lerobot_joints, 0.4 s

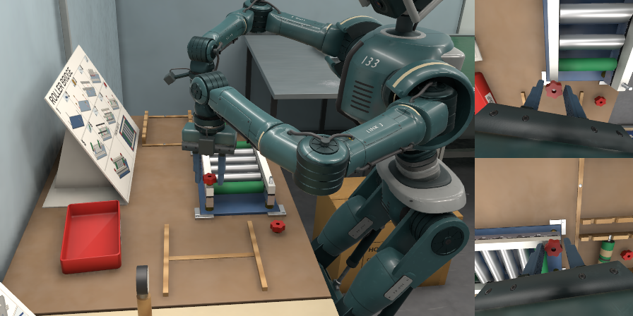R joints 103 35 -104 95 -80 83 -131, 483 -147 89, 0 0 -100, 17 -99 0, 39. L joints 82 34 -75 95 -96 100 135, 485 143 89, 0 -1 -100, -97 24 0, 39. Torso joints 351. Base. Camera 557 1135 647, -12 -88 -45, -99 12 3
{"right_j1.pos": 102.8, "right_j2.pos": 35.0, "right_j3.pos": -103.7, "right_j4.pos": 95.3, "right_j5.pos": -80.1, "right_j6.pos": 82.8, "right_j7.pos": -131.2, "right_grip.pos": 35, "left_j1.pos": 82.1, "left_j2.pos": 34.3, "left_j3.pos": -75.4, "left_j4.pos": 94.7, "left_j5.pos": -95.7, "left_j6.pos": 100.3, "left_j7.pos": 135.0, "left_grip.pos": 36, "t1.pos": 351.2, "forward.pos": 0.0, "left.pos": 0.0, "turn_left.pos": 0.0}

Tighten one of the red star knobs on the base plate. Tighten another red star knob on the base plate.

{"right_j1.pos": 102.9, "right_j2.pos": 35.0, "right_j3.pos": -103.7, "right_j4.pos": 95.3, "right_j5.pos": -80.0, "right_j6.pos": 82.8, "right_j7.pos": -113.6, "right_grip.pos": 25, "left_j1.pos": 82.3, "left_j2.pos": 34.1, "left_j3.pos": -75.7, "left_j4.pos": 94.2, "left_j5.pos": -95.3, "left_j6.pos": 100.4, "left_j7.pos": 117.5, "left_grip.pos": 25, "t1.pos": 351.1, "forward.pos": -0.2, "left.pos": -0.1, "turn_left.pos": 0.0}
